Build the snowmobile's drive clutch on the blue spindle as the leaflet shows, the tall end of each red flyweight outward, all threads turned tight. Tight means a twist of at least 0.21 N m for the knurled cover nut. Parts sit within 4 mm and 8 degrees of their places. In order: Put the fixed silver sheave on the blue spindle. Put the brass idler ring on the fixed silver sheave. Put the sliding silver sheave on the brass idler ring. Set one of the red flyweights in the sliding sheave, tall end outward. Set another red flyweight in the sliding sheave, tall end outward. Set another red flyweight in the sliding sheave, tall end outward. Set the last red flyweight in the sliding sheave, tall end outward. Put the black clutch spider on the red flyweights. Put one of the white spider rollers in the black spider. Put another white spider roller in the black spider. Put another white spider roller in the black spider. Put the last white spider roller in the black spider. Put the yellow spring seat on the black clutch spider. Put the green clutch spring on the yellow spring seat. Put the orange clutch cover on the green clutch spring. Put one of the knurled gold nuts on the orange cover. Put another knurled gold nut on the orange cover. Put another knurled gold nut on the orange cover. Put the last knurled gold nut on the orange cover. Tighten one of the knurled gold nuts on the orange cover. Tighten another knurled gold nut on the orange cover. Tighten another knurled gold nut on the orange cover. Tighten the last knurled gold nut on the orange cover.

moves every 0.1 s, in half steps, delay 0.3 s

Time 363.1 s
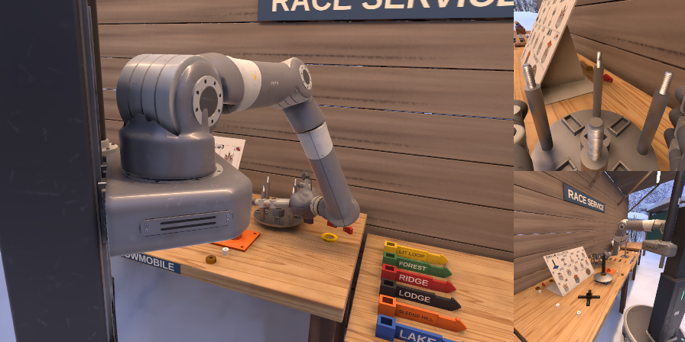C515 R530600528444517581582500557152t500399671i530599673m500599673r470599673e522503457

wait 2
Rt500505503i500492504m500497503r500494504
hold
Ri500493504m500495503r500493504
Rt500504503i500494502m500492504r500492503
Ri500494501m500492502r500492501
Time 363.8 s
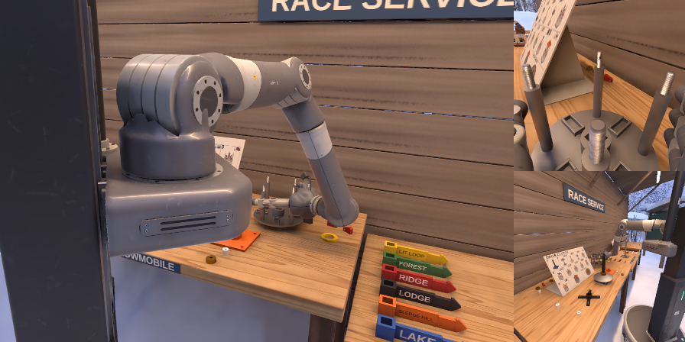C515 R530600528444518581582500557152t500401672i530596675m500598674r470597675e522502457

Rt500505502i500495500m500493501
Rt500502501i500496500m500494501r500496500
Rt500501500i500496500m500495500r500495500
Ri500501500m500495500r500499500
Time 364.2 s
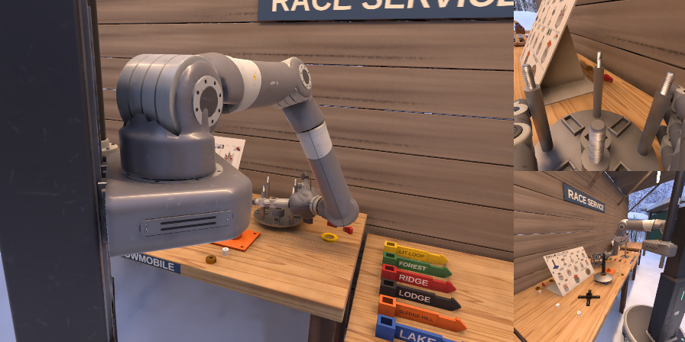C515 R530600528444518581582500557152t500404675i530587678m500589678r470587678e522502457

Rt500503501i500500501m500501500
Rt500512505i500495502m500498502r500496502
Rt500520508i500489503m500492503r500490503
Rt500525508i500486503m500486504r500486504
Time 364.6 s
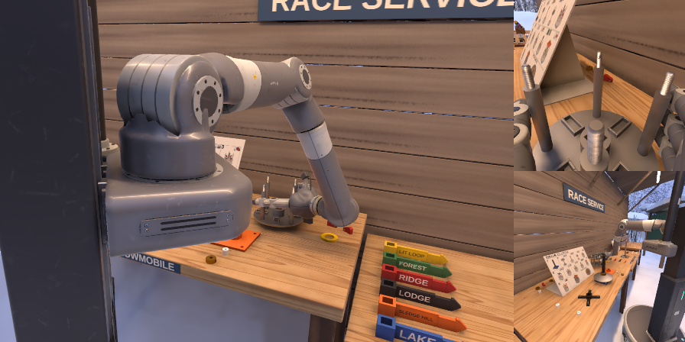C515 R530600528444518581582500557152t500405675i530586678m500585678r470585678e522502457

hold
hold
R500500500i500489503
Rr500486503
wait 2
R501496498
R501488498
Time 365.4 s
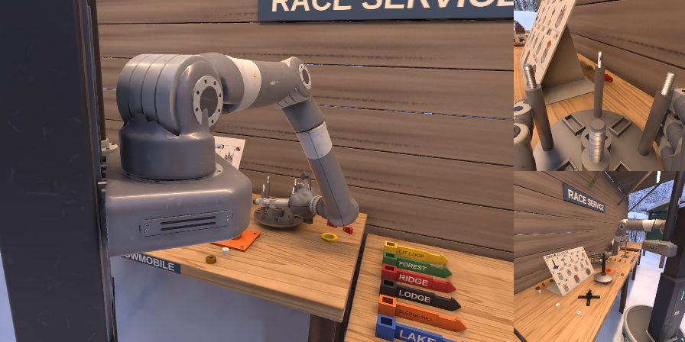C515 R530600528444518581582500557152t500408676i530583679m500584679r470584678e521502457

R496478499502498501500
R494466498502496501500
R496472499
R500482500
hold
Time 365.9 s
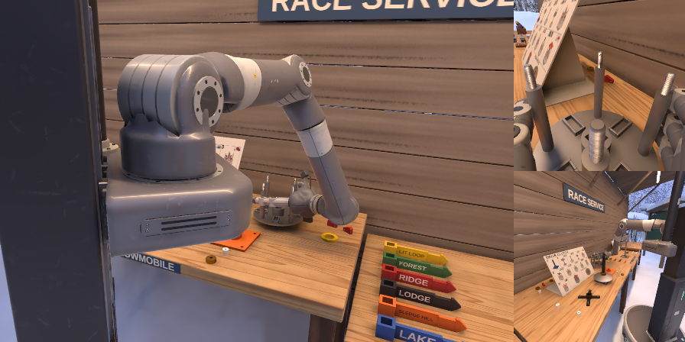C515 R529597528443517580581500558152t500408676i530583679m500584679r470584678e521499457

hold
R499490497500498500500
R497484497500496500500
R493476495500494500500
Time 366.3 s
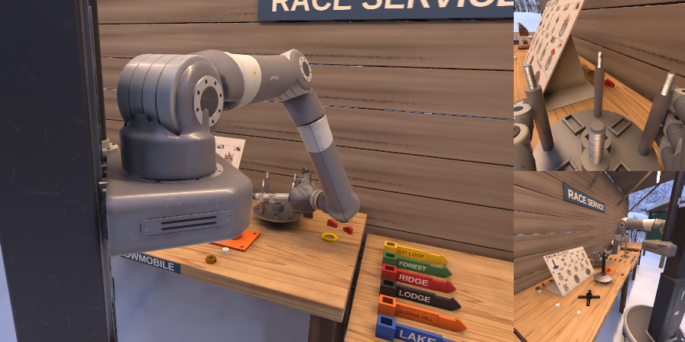C515 R529596528443517580581500558152t500408676i530583679m500584679r470584678e521498457

R489468494500492500500
R483454494502488501500e491472501
R479444494502484501500
R473440492500480500500
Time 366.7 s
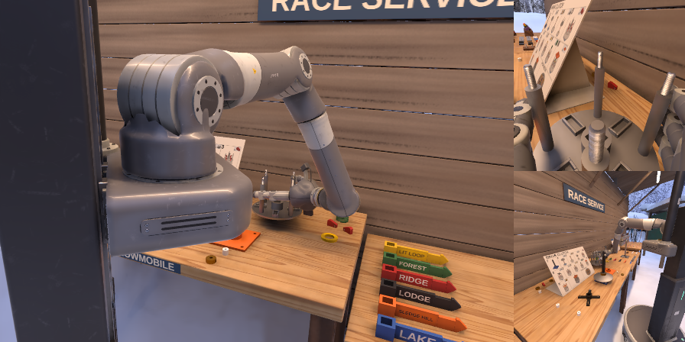C515 R528592527439518577579500562152t500408676i530583679m500584679r470584678e521495456

R470434489500478500500
R464432487500478500500
R460432487500478500500
R457432489500476500500e482456496
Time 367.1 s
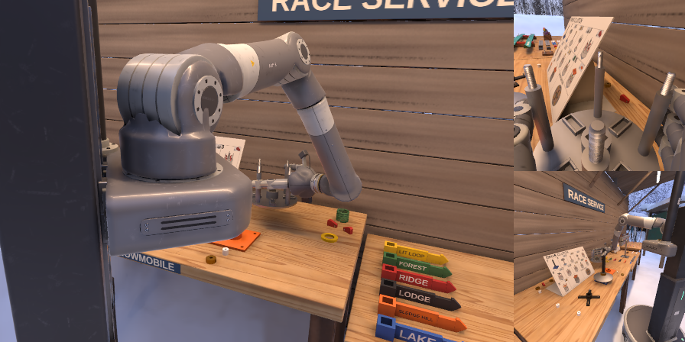C515 R522580526429517568569500572152t500408676i530583679m500584679r470584678e519486456

R458432487500476500500e482460496
R456436486499476502500
R452436485501476503500
R450438486502476501500
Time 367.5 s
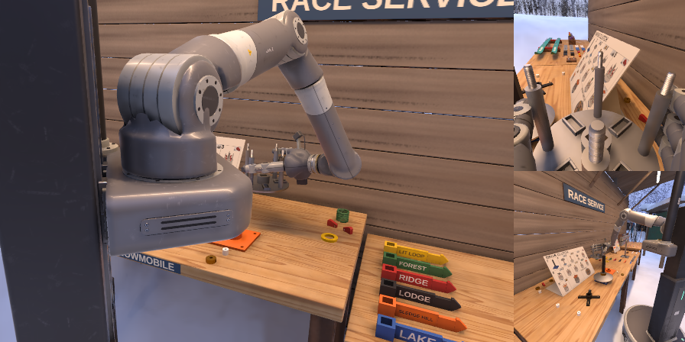C515 R512566523419518555556500583152t500408676i530583679m500584679r470584678e515475454

R448440485500478500500t500522507i500488503r500485504
R446444485500478500500e476466496
R447446483500476500500
R446452485500476500500
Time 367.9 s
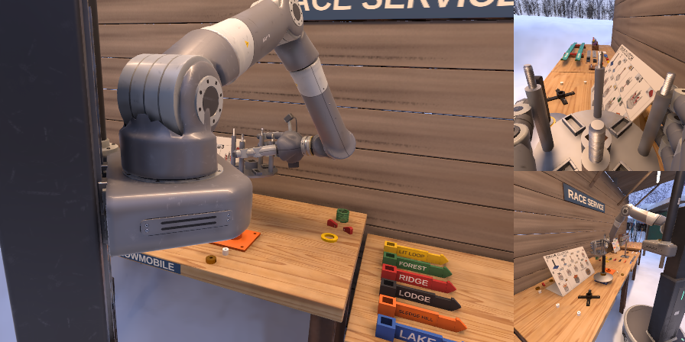C515 R501553519410517541541500591152t500408676i530583679m500584679r470584678e512466452

R446454485499476502500
R444460484499476502500
R444464484502476501500
R444468484502476501500e478488501
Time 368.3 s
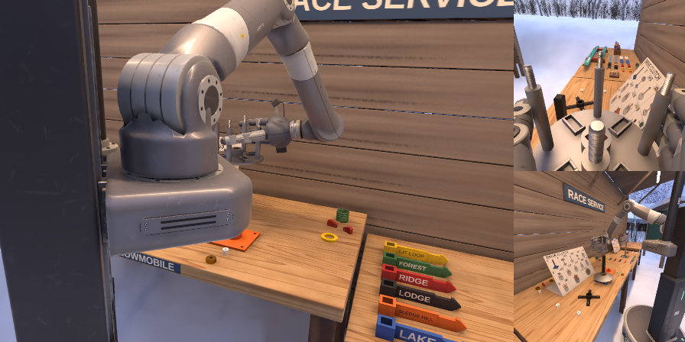C515 R489543516404518524524500597152t500408676i530583679m500584679r470584678e507459450

R444472484500474500500
R444480484500474500500
R446484485500474500500
R448490485500474500500
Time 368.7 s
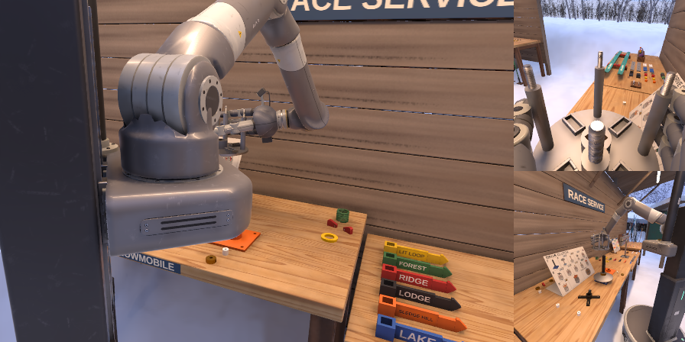C515 R476537512402518506506500600152t500408676i530583679m500584679r470584678e502456450

R448494485500474500500
R450500486499474502500e481516517
R452504487499474502500
R455510488500478500500
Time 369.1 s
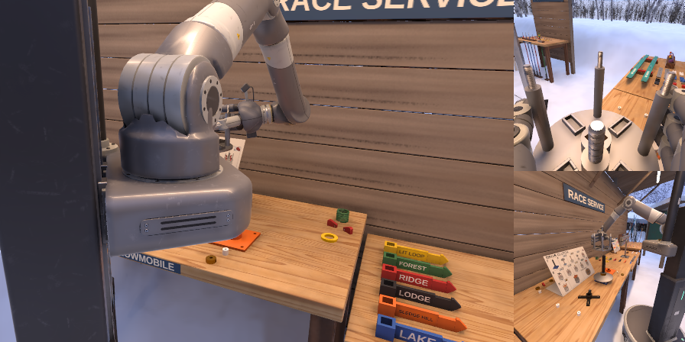C515 R464536508403518486485500599152t500408676i530583679m500584679r470584678e499457452

R460510487500482500500
R468510488500484500500
R477508492500488500500
R487504495500494500500
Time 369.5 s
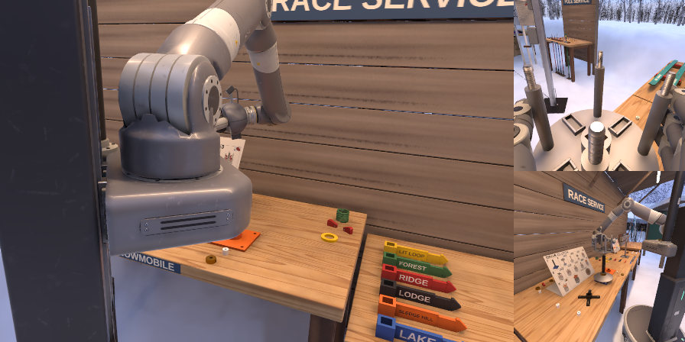C515 R453538505407517469468500595152t500408676i530583679m500584679r470584678e496462455

R491502495
hold
R499496497501500498500
hold
